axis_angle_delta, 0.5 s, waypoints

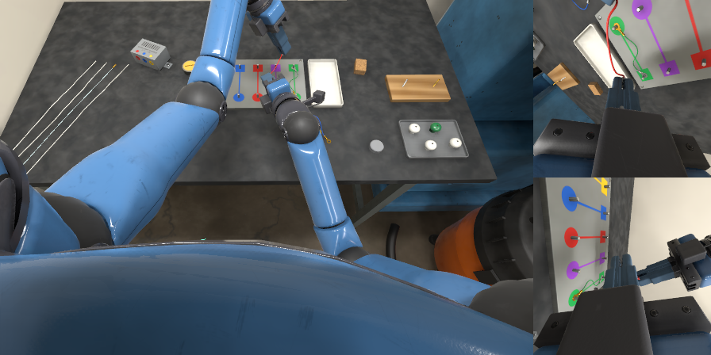R 597 98 113, 83 47 -30, 18 29 94, 3. L 701 71 133, 1 -49 -87, 56 73 -40, 3. Camera 89 10 642, 39 7 -92, 17 -98 0

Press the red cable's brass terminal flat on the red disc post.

right position: -0.2 0.1 -0.2; rotation: -0.72 -0.65 0.26 9.1; gripper: 0.0
left position: -0.1 0.0 0.2; rotation: -0.66 -0.02 -0.75 4.3; gripper: 0.0
